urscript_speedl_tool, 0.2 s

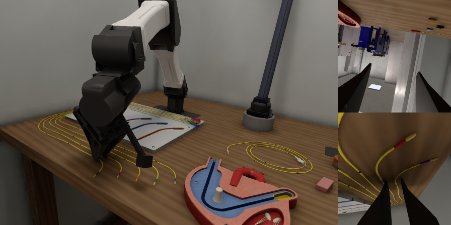R -140 256 457, -51 80 32, -53 0 -85, 22. L 362 144 268, -62 41 -67, 74 -1 -68, 75. Camera 1089, 2 31 95, 100 -5 0

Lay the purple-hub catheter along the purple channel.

speedl(in_tool([0.000, 0.007, 0.000, -0.03, 0.00, -0.01]), a=5) # right
rq_move(204) # right
speedl(in_tool([0.000, 0.000, 0.000, 0.00, 0.00, 0.00]), a=5) # left
rq_move(0) # left
